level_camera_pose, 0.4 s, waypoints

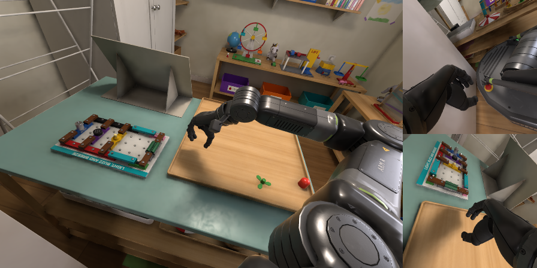R 50 407 419, 0 100 1, -79 0 61, 40, tips 15 19 125, 24 74 125, 6 74 125, -10 40 66, -21 39 60. L -138 805 -315, 8 99 15, 21 13 -97, 31, tips 15 -23 124, 21 -70 126, 4 -70 125, -12 -71 122, -28 -73 109. Base. Head -45 34. Camera 1245, 9 66 74, 99 -14 0
R513602355500600501421500561040t500500500i500500500m500500500r500500500l500500500 L466701171508599515521513403031t500500500i500500500m500500500r500500500l500500500 B500500500 E500500

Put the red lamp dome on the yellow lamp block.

R537602349500600500401500513040i500501500m500500501l500501500 L465701171509598515521513403031l500499500 E502499
